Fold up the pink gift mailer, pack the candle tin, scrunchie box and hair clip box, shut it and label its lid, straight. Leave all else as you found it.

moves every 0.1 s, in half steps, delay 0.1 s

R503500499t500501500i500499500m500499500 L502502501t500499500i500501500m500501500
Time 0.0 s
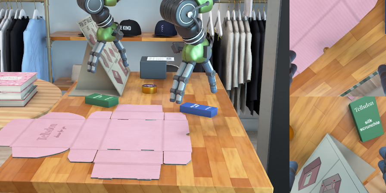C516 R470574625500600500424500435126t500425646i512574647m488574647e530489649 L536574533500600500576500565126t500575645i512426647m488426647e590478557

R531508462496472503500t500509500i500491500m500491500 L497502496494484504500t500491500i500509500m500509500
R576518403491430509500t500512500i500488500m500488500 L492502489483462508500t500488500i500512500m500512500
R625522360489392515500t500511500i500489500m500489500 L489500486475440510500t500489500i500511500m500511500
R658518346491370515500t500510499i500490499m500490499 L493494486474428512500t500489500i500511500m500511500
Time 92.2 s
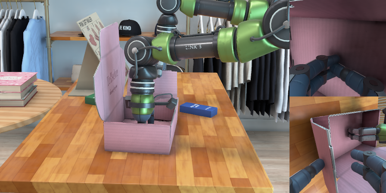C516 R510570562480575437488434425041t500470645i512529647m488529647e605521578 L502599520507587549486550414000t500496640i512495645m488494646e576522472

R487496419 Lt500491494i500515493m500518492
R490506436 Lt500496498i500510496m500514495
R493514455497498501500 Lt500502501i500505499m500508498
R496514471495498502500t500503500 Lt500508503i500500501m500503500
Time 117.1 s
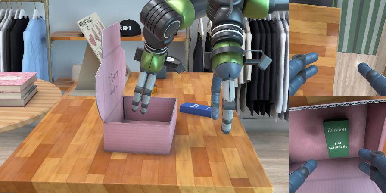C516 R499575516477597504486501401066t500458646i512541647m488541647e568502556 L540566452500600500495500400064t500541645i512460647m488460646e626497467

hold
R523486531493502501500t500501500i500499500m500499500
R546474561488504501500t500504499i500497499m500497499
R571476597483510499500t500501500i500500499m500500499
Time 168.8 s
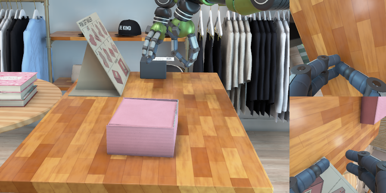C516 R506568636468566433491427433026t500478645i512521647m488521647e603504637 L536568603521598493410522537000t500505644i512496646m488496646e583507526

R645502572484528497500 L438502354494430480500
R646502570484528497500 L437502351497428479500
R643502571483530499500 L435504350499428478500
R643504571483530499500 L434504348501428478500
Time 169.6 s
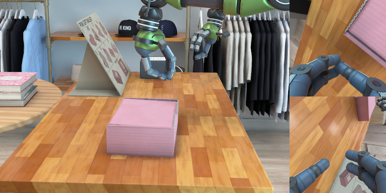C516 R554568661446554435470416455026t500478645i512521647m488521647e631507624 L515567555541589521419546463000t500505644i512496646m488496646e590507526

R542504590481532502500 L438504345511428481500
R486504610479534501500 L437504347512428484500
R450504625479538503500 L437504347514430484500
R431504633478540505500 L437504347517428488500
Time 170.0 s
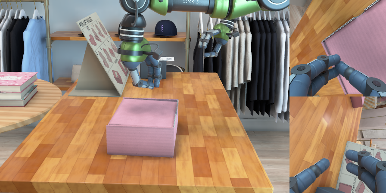C516 R560568677434546441464411472026t500478645i512521647m488521647e627507627 L504568530537582545446558439000t500505644i512496646m488496646e580507528

R426504635477542507500 L440502346518428491500
R427506632476542509500 L440502344518428491500
R432516621478542510500 L447502354517434492500
R451550590485530508500 L462502396511452494500
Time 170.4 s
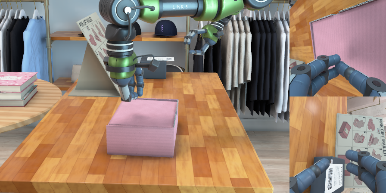C516 R547569700419535452464407494026t500478645i512521647m488521647e618505648 L493568505519573565479568430000t500505644i512496646m488496646e565506521

R469584556 L481502442
R488580525
R498552510
R504524502501502498500 L502500501
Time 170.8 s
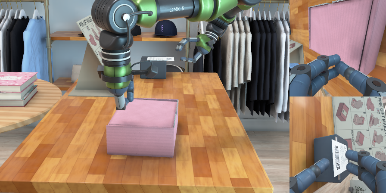C516 R541579709414530459467406502026t500478645i512521647m488521647e611499666 L489568495509570570491571430000t500505644i512496646m488496646e558503513

hold
hold
hold
hold
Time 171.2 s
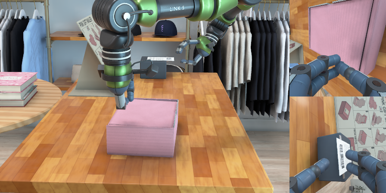C516 R541581709414530460466406502026t500478645i512521647m488521647e610498668 L489568495509571570491571430000t500505644i512496646m488496646e558503514

R500504500
R501504503 L501502503
L501502503
R502504501
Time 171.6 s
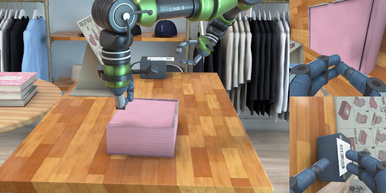C516 R541581709414531460466406502026t500478645i512521647m488521647e610498668 L489568495509571570491571430000t500505644i512496646m488496646e558503514

R502504501
hold
hold
R485504500499498502500
R468508498
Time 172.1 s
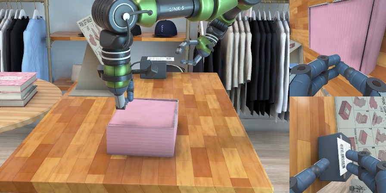C516 R541581710414531460466406502026t500478645i512521647m488521647e610498668 L489568496509571570491571430000t500505644i512496646m488496646e558503514

R460508497
R461510493499498502500
R467510491
R472508489
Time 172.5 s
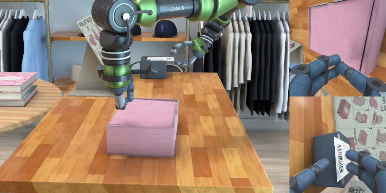C516 R535582709414529459467406502026t500478645i512521647m488521647e606495672 L489568496509571570491571430000t500505644i512496646m488496646e558503514

R482506492
hold
R498504499
hold
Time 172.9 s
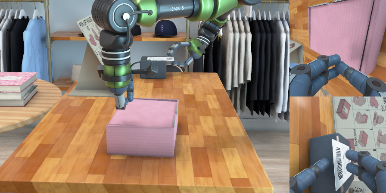C516 R532583707414529459467406502026t500478645i512521647m488521647e604494673 L489568496509571570491571430000t500505644i512496646m488496646e558503514

hold
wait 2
Rt500503501i500495500m500496500
Rt500504501i500494500m500495500
Rt500504500m500495500
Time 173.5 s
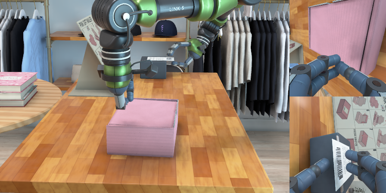C516 R532583707414529459467406502023t500479646i512519647m488519647e603494674 L489568496509571570491571430000t500505644i512496646m488496646e558503514

Rt500506500i500494500m500495500
Rt500506500i500494500m500495500
Ri500494500m500495500
Rt500506500i500494500m500495500
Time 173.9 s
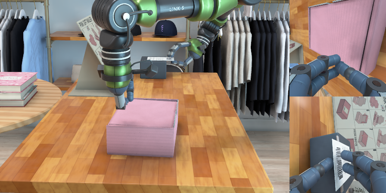C516 R532583707414529459467406502010t500486646i512512647m488514647e604494674 L489568496509571570491571430000t500505644i512496646m488496646e558503514

Rt500506500i500494500m500495500
Rt500506500i500494500m500495500
Rt500506500m500494500
Rt500503499i500497499m500497499
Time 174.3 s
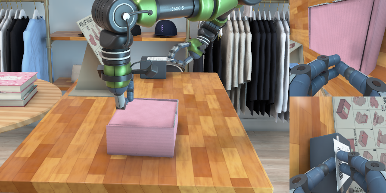C516 R532583707414529459467406502000t500491646i512507647m488509647e604494674 L489568496509571570491571430000t500505644i512496646m488496646e558503514

Rt500507496i500494497m500494497
Rt500512493i500490495m500490495
Rt500513493i500490495m500490495
Ri500489495m500489495
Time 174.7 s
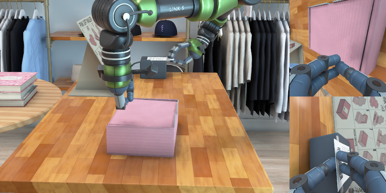C516 R531583707414529459467406502000t500492645i512506647m488508647e603494674 L489568496509571570491571430000t500505644i512496646m488496646e558503514

R502500501 L509500504502498501500
R502496501 L516498508
R502486501 L516498508
R502476501
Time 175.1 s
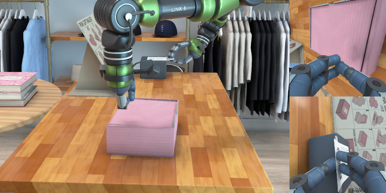C516 R531582707414529459467406502000t500493645i512505647m488507646e604494673 L490568496508570571491571430000t500505644i512496646m488496646e559503514

R504460502m500491496
R503446499
R501422487
R497408468500500500500
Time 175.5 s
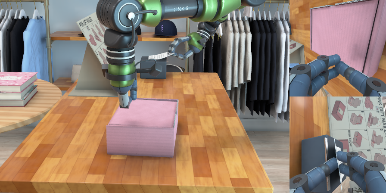C516 R532575707414529459467406502000t500494644i512505647m488507646e607498666 L491567497508570571492571430000t500505644i512496646m488496646e560504515

R492422428
R486450388498502499500
R482478355498502499500
R482490341498502499500
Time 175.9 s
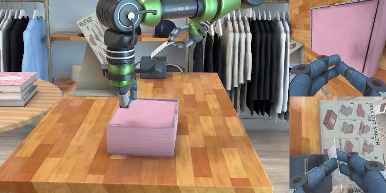C516 R530563695414531459466406502000t500494644i512505647m488507646e614504650 L491567497508570571492571430000t500505644i512496646m488496646e560504515

R481496337
R481498339498502499500
R481500339
R481500339499502497500
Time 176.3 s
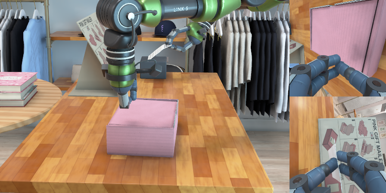C516 R526562668414532460464407503000t500494644i512505647m488507646e624507632 L491567497508570571492571430000t500505644i512496646m488496646e560504515

R482500339
R482500339
R482500339498500499500
R481500339498500499500
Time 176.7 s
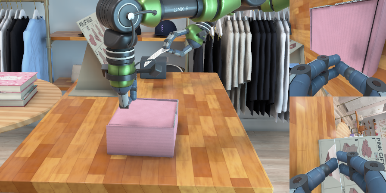C516 R523562640414533461463407503000t500494644i512505647m488507646e636507624 L491567497508570571492571430000t500505644i512496646m488496646e560504515

R481500339499502497500
R481500339
R481500339
R479500338498500499500
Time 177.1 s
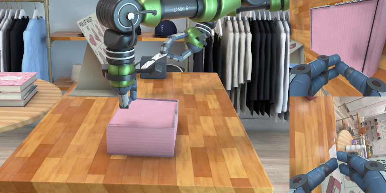C516 R519561614414535463461408504000t500494644i512505647m488507646e644506628 L491567497508570571492571430000t500505644i512496646m488496646e560504515

R479500338499500497500
R480500336t500510495i500489494
R480498336499500497500
R480500336 Lt500499500
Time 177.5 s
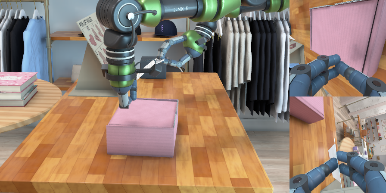C516 R516561587414536463460408504000t500494644i512505646m488507646e638506633 L491567497508570571492571430000t500505644i512496646m488496646e560504515

R480500336499500497500
R479500338499500497500
R481498339499502497500
R481498339 Lt500499499
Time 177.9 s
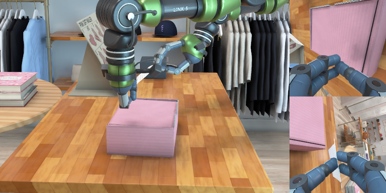C516 R512561559414537464459409505000t500494644i512505646m488507646e624507629 L491567497508570571492571430000t500504645i512495646m488496646e560504515

R481498337499500497500
R483498347500500496500
R489498391
R496498443499500497500
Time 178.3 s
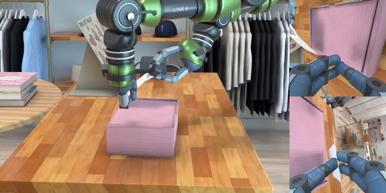C516 R508561533414538465458409505000t500494644i512505646m488507646e610505614 L491568496508570571492571430000t500504644i512495646m488496646e560504515

hold
hold
hold
hold
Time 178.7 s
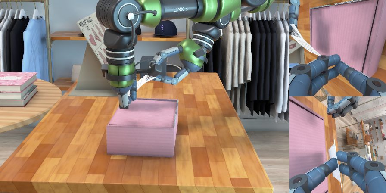C516 R508560528415538465457410506000t500494644i512505646m488507646e606503609 L491567497508570571492571430000t500504644i512495646m488496646e561504515

hold
hold
hold
R502500501
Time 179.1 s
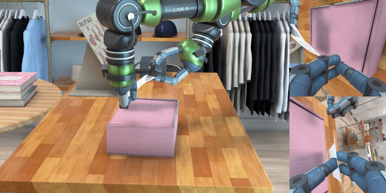C516 R508560528415538465457410506000t500494644i512505646m488507646e606503609 L491568496508570571492571430000t500504644i512495646m488496646e560504515

hold
hold
R502518492
R502536486499500497500
R511546485499500493500 L503502499
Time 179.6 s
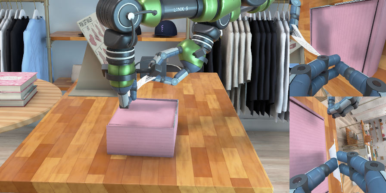C516 R508562528415538464457410506000t500494644i512505646m488507646e606503609 L491567497508570571492571430000t500504644i512495646m488496646e560504515

R520546490498500490500 L504502506
R527540495498500486500 L506506545503500499500
R528540497498498481500 L510512591504498500500
R525538498498498477500 L512518625507498499500
